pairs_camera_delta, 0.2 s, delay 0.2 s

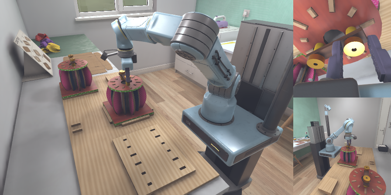R -84 -98 783, 1 85 53, 16 52 -84, 35. Base. Camera 540, 0 -85 -53

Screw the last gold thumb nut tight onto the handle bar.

position x=-12 y=+4 z=-7 rotation rx=-0.1 ry=-45.1 rz=-28.0
